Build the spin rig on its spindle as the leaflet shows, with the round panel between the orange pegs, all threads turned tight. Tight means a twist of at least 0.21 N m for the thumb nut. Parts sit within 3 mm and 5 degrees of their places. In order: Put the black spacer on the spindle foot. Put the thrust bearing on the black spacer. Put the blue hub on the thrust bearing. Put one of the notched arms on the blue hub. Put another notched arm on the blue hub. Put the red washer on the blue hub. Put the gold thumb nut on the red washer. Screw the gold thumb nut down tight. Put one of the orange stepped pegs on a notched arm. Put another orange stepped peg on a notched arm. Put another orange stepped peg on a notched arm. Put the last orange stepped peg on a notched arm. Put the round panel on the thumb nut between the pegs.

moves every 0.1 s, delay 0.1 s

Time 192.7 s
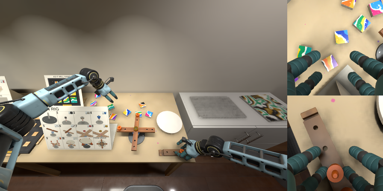C543 R559664300457588520541500591040t519472631i519528631m481519634r481481634e629572247 L447617367524594525572500430042t519529631i519471631m481472631r481528631e401564284 E500543

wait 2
R500492500
R499482500
R496465500500499500500
R491451499
R478445499500498500500
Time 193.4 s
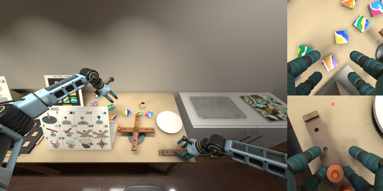C543 R559658301457588519541500591040t519472631i519528631m481519634r481481634e630567245 L447617367524594525572500430042t519529631i519471631m481472631r481528631e401564283 E500543

R463446499500497500500
R449455499500497500500
R440463499500497500500
R434472500500497500500
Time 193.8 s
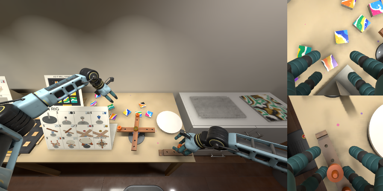C543 R547642301457588518538500592040t519472631i519528631m481519634r481481634e629569249 L447617367524594525572500430042t519529631i519471631m481472631r481528631e401564284 E500543

R431479500500497500500e473539549
R429485500500497501500
R428490499500497501500
R427494499500497501500
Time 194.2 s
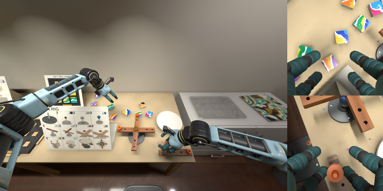C543 R528636301457588517536500593040t519472631i519528631m481519634r481481634e622579260 L447617367524594525572500430042t519529631i519471631m481472631r481528631e401564284 E500543

R427497499501497500500
R427501499501497500500
R429504499501497500500
R438507499501497501500
